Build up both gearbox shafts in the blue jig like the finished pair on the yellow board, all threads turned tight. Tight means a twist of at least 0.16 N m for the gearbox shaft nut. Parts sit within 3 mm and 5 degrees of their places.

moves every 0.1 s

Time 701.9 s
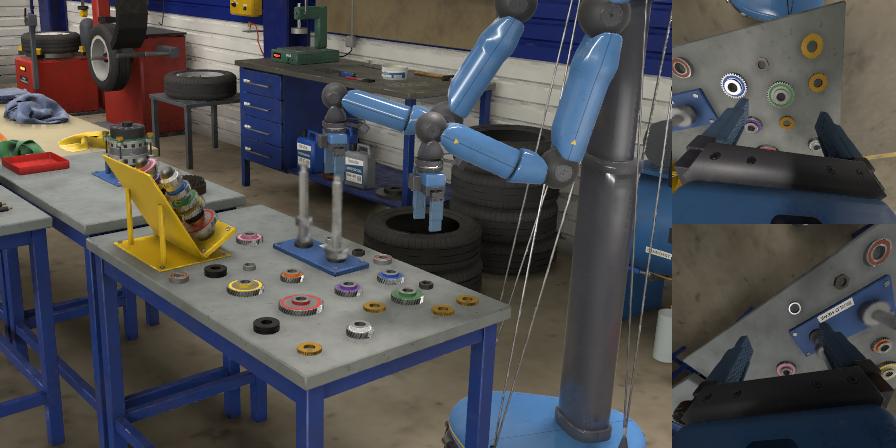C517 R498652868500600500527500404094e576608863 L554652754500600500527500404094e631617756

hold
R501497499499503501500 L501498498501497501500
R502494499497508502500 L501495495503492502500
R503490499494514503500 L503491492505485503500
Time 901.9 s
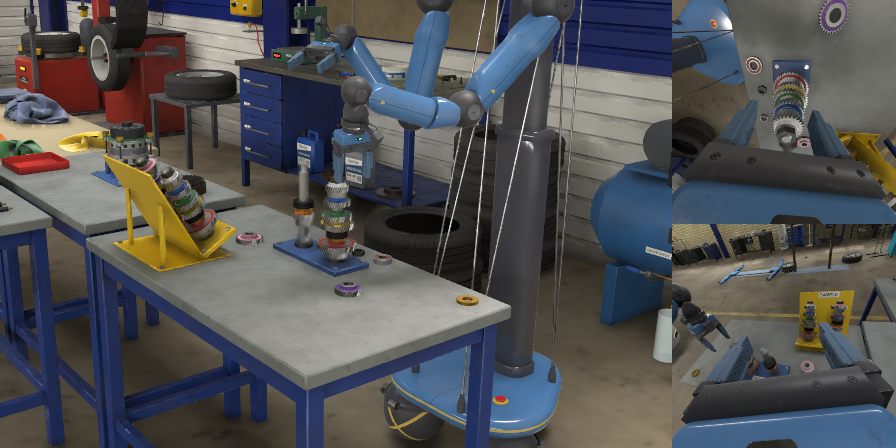C517 R475577893449531420416500554094e558618931 L510636800498599516411506454071e583594821

L528515480511460493500
L528516480510460492500
L529518481510460491500
L530519481511460491500
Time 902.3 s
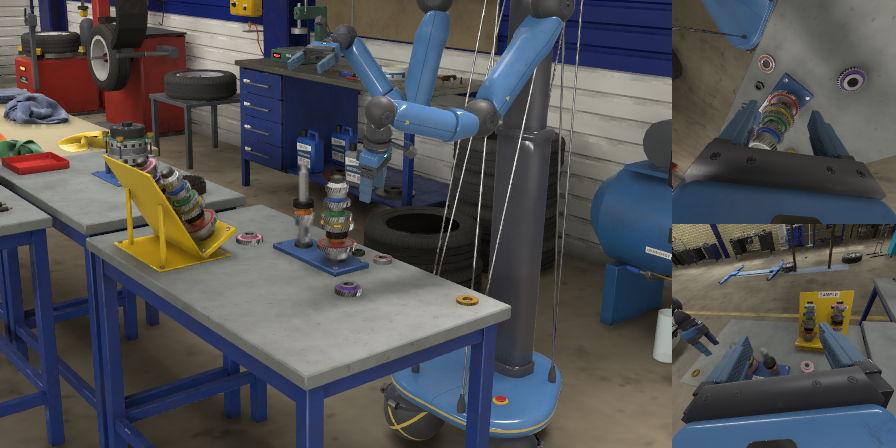C517 R475577893449531420416500554094e558618931 L524645790494595532462527411071e592599816

L530519481511460490500
L529519482511460490500
L528519482511460490500
L527518482511460490500
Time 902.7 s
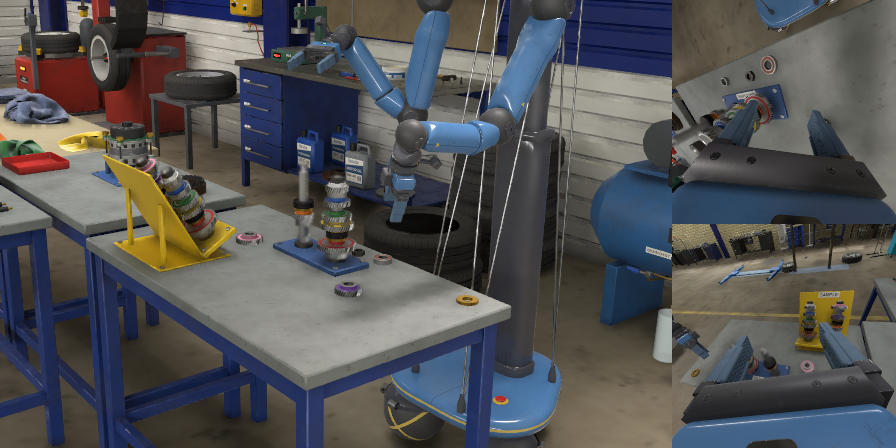C517 R475577893449531420416500554094e558618931 L535652783486590541516543411071e603603812

L527518482511460489500
L526518483511460489500
L525518483512460490500
L525518482512461491500
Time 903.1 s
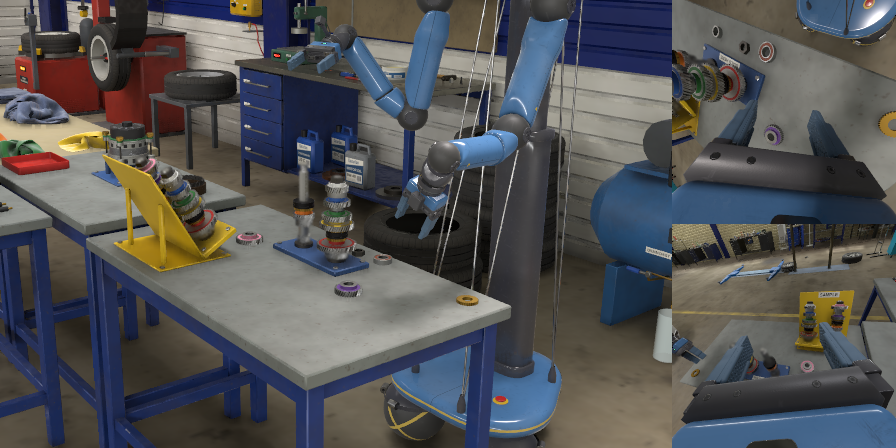C517 R475577893449531420416500554094e558618931 L548661774471585544573549453071e612607811

L524517482512461491500
L522516482512462491500
L522517482512462491500
L522516481512462492500
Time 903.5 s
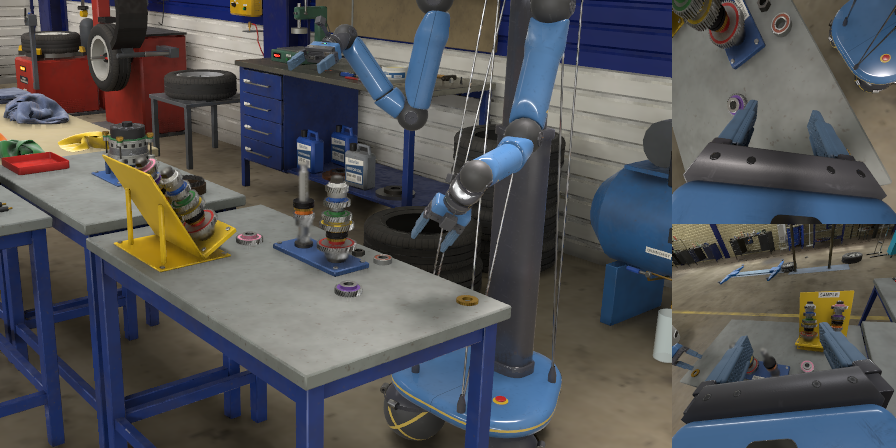C517 R475577893449531420416500554094e558618931 L558669766458582539590541511071e621610812

L522516481513462493500
L521516481513463494500
L521517482513463494500
L520517482513463495500
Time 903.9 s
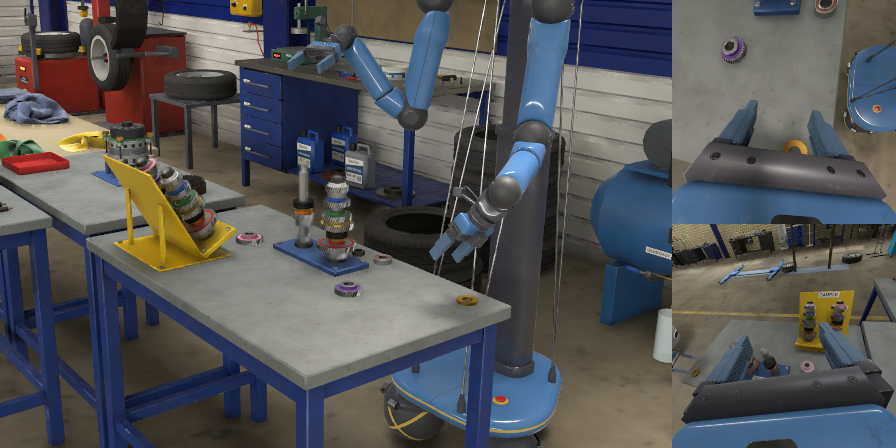C517 R475577893449531420416500554094e558618931 L567676758446579528571526566071e627612814

L520517481513464496500
L519518482514465496500
L517517484513467497500
L514516487511471498500
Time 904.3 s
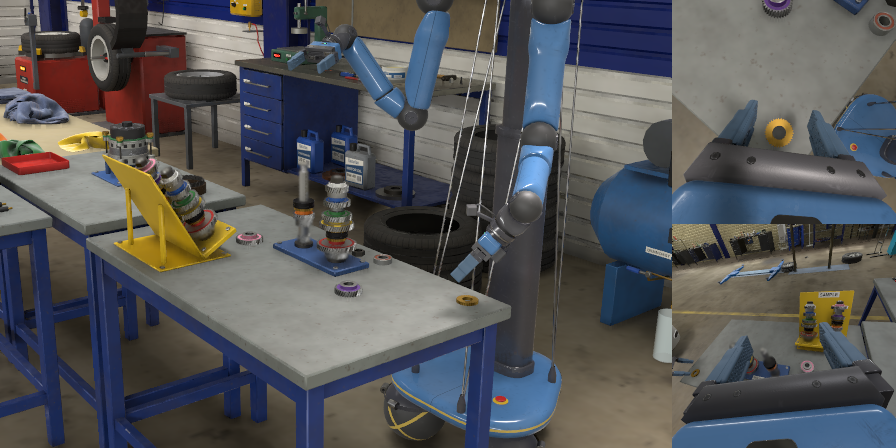C517 R475577893449531420416500554094e558618931 L575684750438578514529506596071e632613815

L510515491507478499500
L507513495504486499500
L504510498502494499500
L501507499
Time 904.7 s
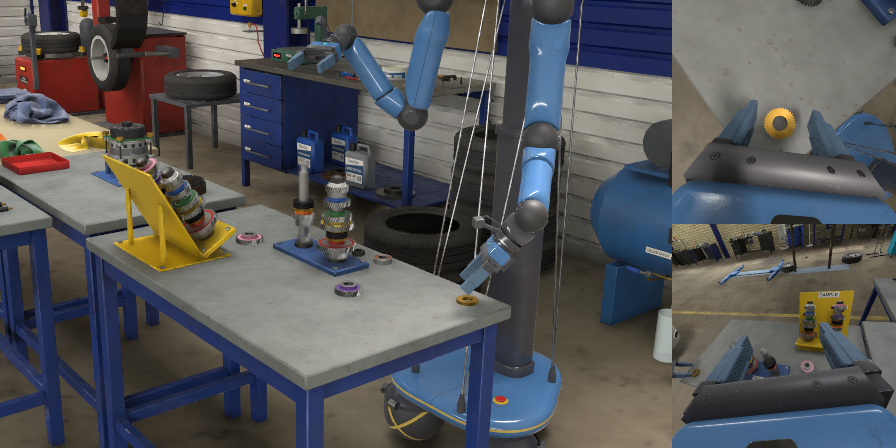C517 R475577893449531420416500554094e558618931 L578689749437578507511500599071e633613816

hold
L500501500500500500500
hold
hold
L500506500
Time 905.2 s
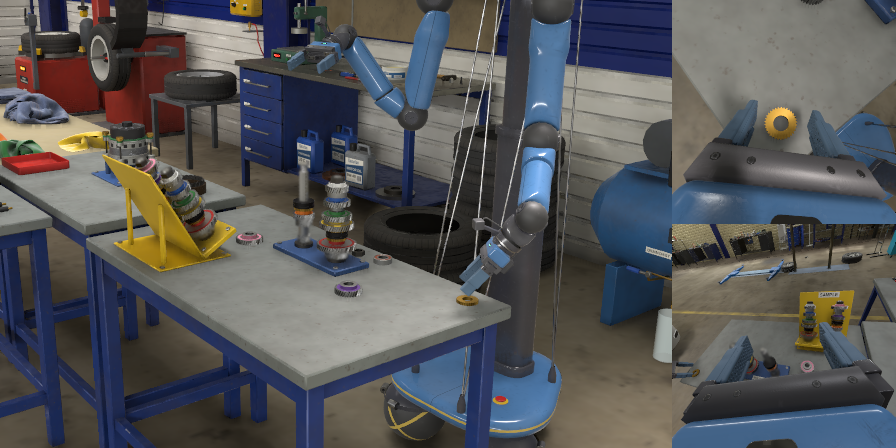C517 R475577893449531420416500554094e558618931 L578690748437578507511500599071e633613816

L500512500
L500515500
L500514500
L500510500
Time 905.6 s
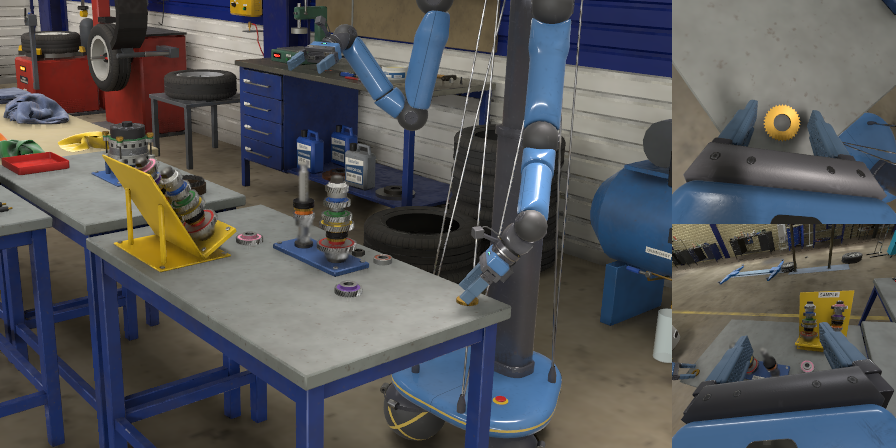C517 R475577893449531420416500554094e558618931 L578695748437577507511500599071e632612812

L500506500
hold
hold
L500499500500500500460
L500500500500500500460
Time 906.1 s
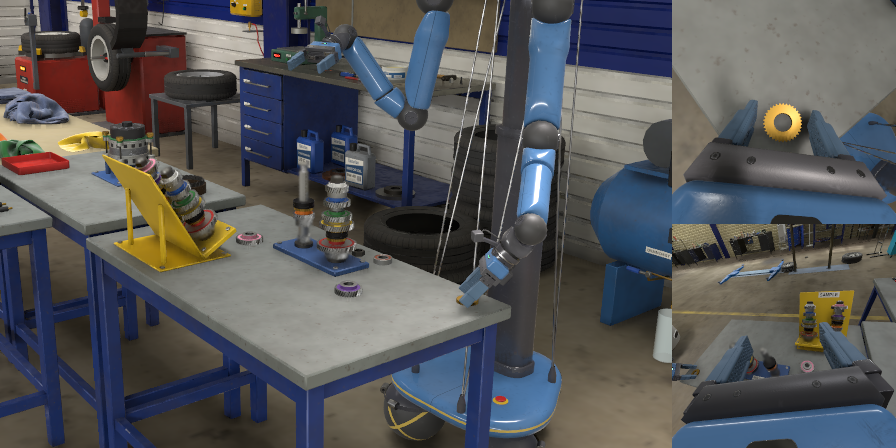C517 R475577893449531420416500554094e558618931 L578697748437578507511500599071e632611811

L500500500500500500460
hold
hold
L500500500500500500460
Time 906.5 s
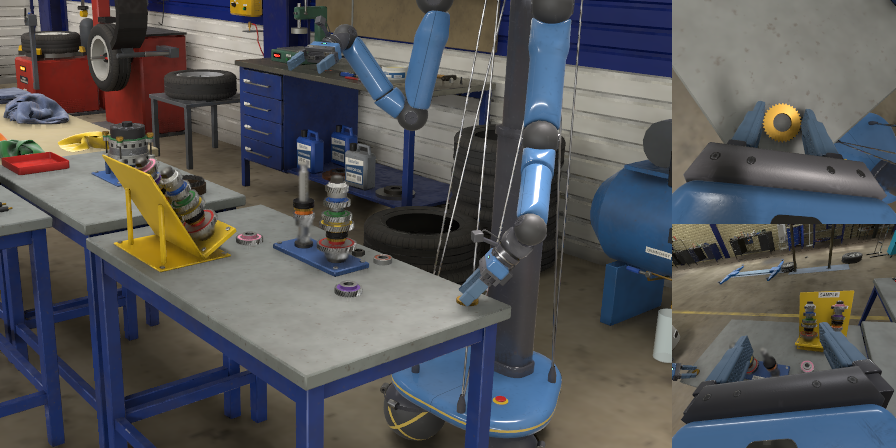C517 R475577893449531420416500554094e558618931 L578697748437578507511500599052e632611811

L500500500500500500490
L500500500500500500490
L500500500500500500490
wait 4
L500491500
L499482501
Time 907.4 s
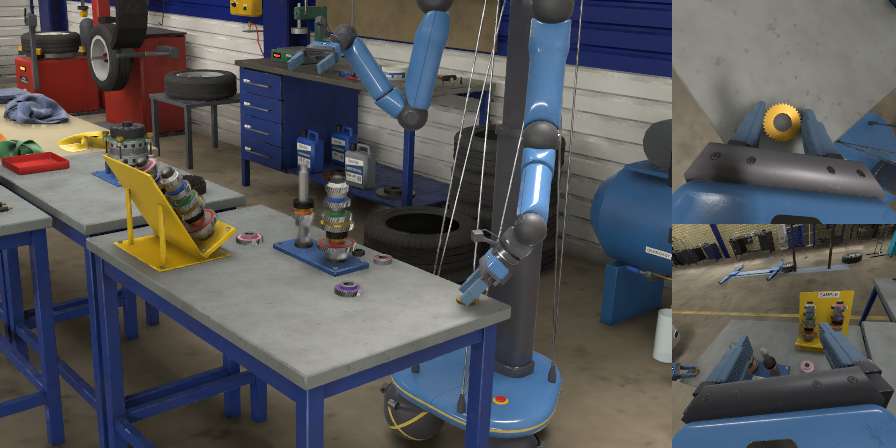C517 R475577892449531420416500554094e558618931 L578696748437578507511500599052e632612812

L494478503500503500500
L486476507500506500500
L476472511500508500500
L469469515500510500500
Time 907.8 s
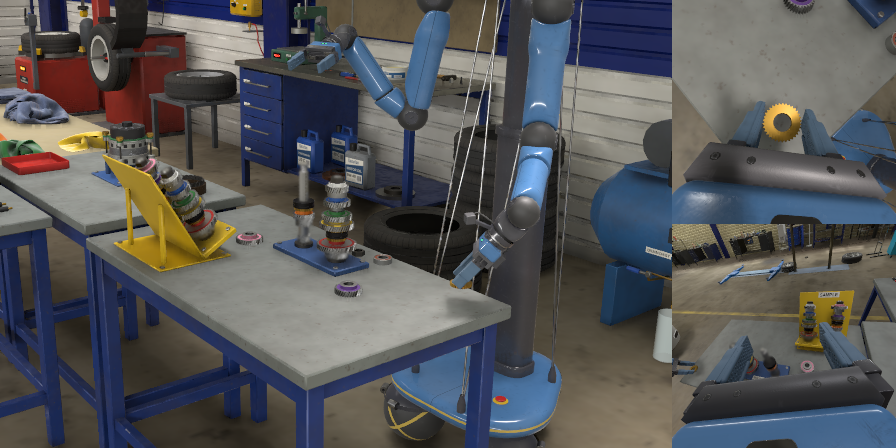C517 R475577893448531420416500554094e558618931 L572685751438578512519500598052e631613816

L464467518500510501500
L461468520500509501500
L460469521500508500500
L460469520500507500500
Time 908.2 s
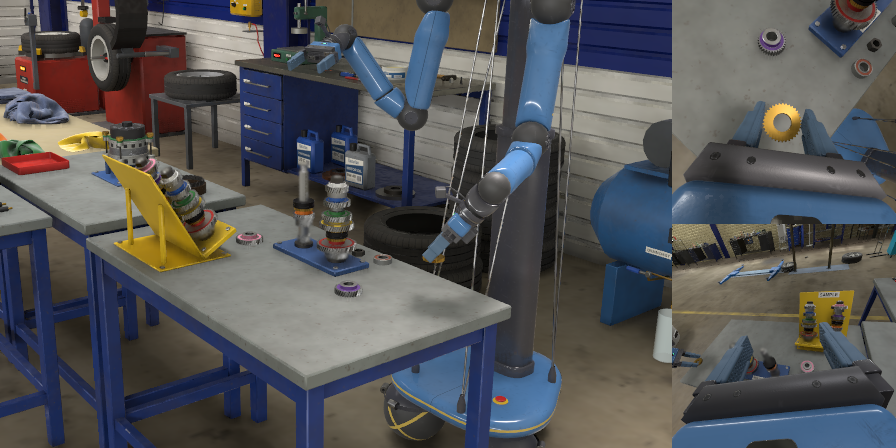C517 R475577892448531420416500554094e558618931 L555671759441578520532500595052e626613818

L460469521501506501500
L461470522501505501500
L460470522500504501500
L460471523
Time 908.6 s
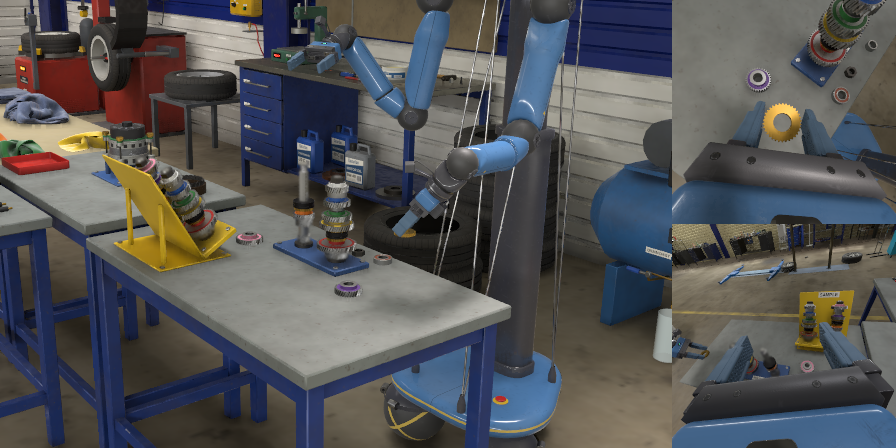C517 R475577892448531420416500554094e558618931 L537658769442578525540500592052e619612818

L461471524500501500500
L461470524
L461471524
L461471525
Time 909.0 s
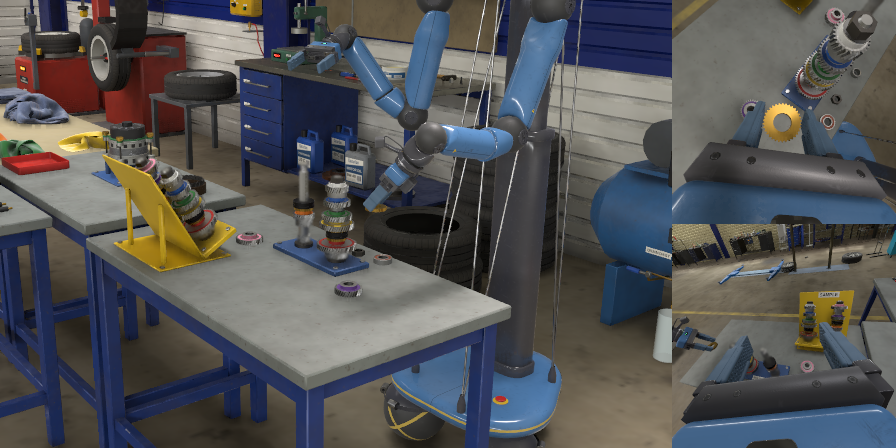C517 R475577893448531420416500554094e558618931 L520646779443578525540500592052e611609818

L462472527500499501500
L463473529500497501500
L464475531500497500500
L465476533500497500500
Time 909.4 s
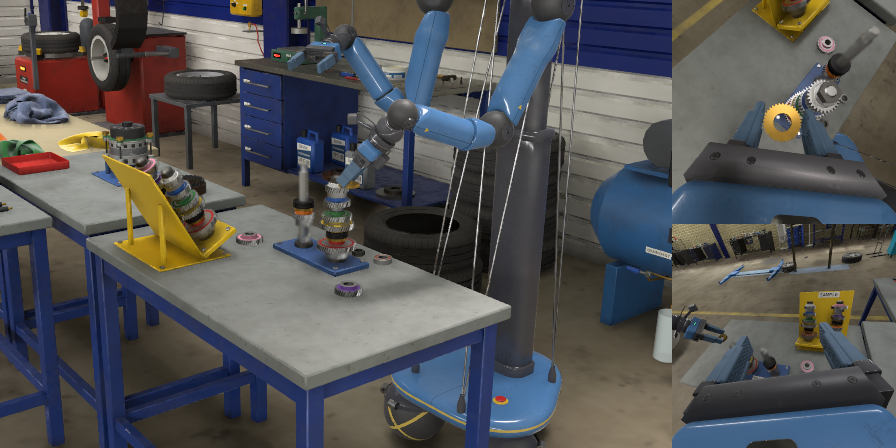C517 R475577892449531420416500554094e558618931 L503634791442578523537500593052e602606821

L467481537500497500500
L469485541500498501500
L472488544500498501500
L475491546500498500500
